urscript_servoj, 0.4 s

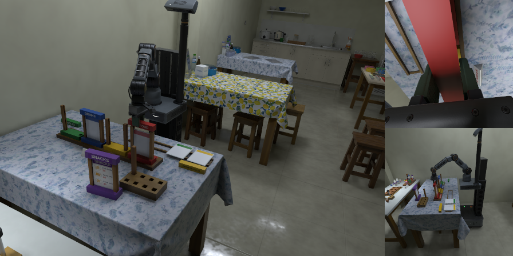R joints -26 38 79 0 63 -64, 541 238 240, 0 0 -100, 100 1 0, 32. Torso joints 553. Base. Camera 1617 1017 839, -83 -36 -42, -43 90 8
servoj([-0.4609, 0.6660, 1.3851, -0.0041, 1.0917, -1.1223])
rq_move(169)
set_torso([0.553])
set_base([0.000, 0.000, 0.0000])

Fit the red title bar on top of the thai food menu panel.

servoj([-0.4610, 0.6818, 1.4116, 0.0032, 1.0447, -1.1257])
rq_move(255)
